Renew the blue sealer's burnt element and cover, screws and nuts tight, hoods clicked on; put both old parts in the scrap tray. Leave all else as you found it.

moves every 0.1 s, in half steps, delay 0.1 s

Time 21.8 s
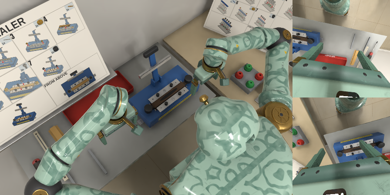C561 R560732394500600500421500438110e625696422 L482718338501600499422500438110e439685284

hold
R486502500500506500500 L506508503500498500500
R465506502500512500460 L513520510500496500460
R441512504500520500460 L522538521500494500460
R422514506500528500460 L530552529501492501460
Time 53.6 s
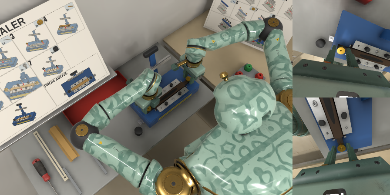C561 R551761420500600500449500586032e621697436 L506761381501600499576500565032e455707330

R501498498500622500500 L501498498500624500500
R501498498500624500500 L501498498500624500500
R498500499501624498500 L500498497500624500500
R498500499501624498500 L500498500500624500500
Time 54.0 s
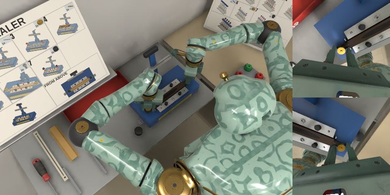C561 R551761420500600500535500594032e622702436 L506762381500600499598500482032e456701330

R500500500502624501500 L500498500500624500500
R501498498502624501500 L501498498500624500500
R501498498500622500500e498534499 L501500498500624500500
R500500500500622500500 L500500500500622500500e503486500
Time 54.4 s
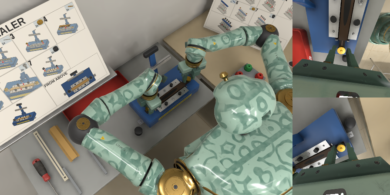C561 R551761420499600500595500531032e622707436 L506761381500600499547499412032e456695330

R500500500500624500500 L500498500498622499500
R501500498500624500500 L501498498498624499500
R501500498501624498500 L501498498500624500500
R501500498501622498500 L500500497500624500500
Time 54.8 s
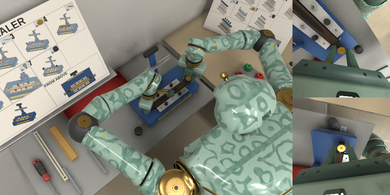C561 R551761420499600500584501445032e622714436 L506762381500600499460499408032e457691330

R500498500500622500500 L500498500500624500500
R500500500500616500500 L500498500500616500500
R501500498500574500500 L500498500500574500500
R501500498500528500500 L501500498500528500500
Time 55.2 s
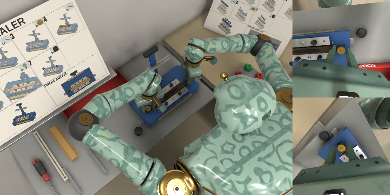C561 R551761420500600500515500401032e621720435 L506762381500600499405500468032e458688330

hold
hold
R501498498500500500468 L500498500500500500468
hold
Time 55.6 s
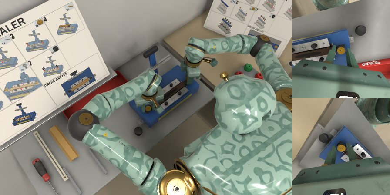C561 R551761420500600500510500400031e621721435 L506762381500600499404500473029e458687330

hold
hold
R500498500500490500500 L500498500500490500500
R500498500500450500500 L500498500500450500500
R500498500500404500500 L500498500500404500500
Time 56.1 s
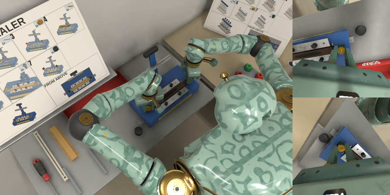C561 R551761420500600500512500401023e621721435 L506762381500600499404500471023e459687331

R498498499500382500500 L500498500500382500500
R500498497500376500500 L500498500500376500500
R501500498500376500500 L500498500500376500500
R501500498500376500500 L500498500502376501500
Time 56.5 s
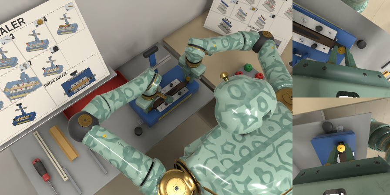C561 R551761420500600500578500437022e621715436 L506762381500600499451499413023e458690330

R501500498500376500500 L500498500502376501500
R501500498500376500500 L500498500500376500500
R501500498500378500500 L500498500500376500500
R501500498500378500500 L500498500502376501500
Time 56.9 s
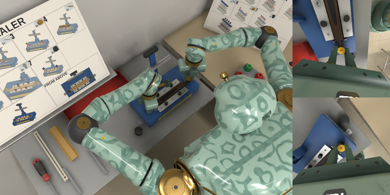C561 R551761420500600500598500522022e622708436 L506762381500600499538499408023e457695330

R501500498500376500500 L500498500502376501500
R501500498500376500500 L500498500500376500500
R501500498500376500500 L500498500500376500500
R501500498500376500500 L500498500502376501500
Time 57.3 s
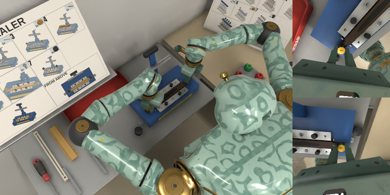C561 R551761420500600500544500590022e622703436 L506762381500600499596499473022e456700330

R501500498500376500500 L500498500502378501500
R501500498500376500500 L500498500500376500500
R501500498500376500500 L500498500500376500500
R501500498500376500500 L500498500502376501500
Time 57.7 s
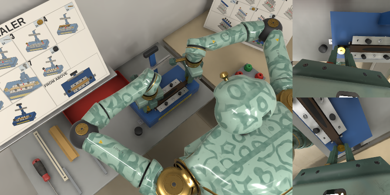C561 R551761420500600500457500590022e621698436 L506761381501600499582500558022e455705330

R501500498500376500500 L500498500502376501500
R501500498500378500500 L500498500500376500500e502538501
R501500498500378500500 L500498500500376500500
R503500497498376499500 L500498500500376500500
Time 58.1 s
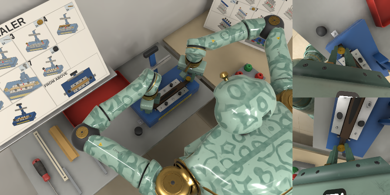C561 R551761420500600501403500523022e621693435 L506761381500600499505501600022e456712330

R503500497498376499500 L500498500500378500500
R503500497500384500500 L500498500502386501500
R503500497500426500500 L500498500502426501500
R503500497498472499500 L500498500500470500500
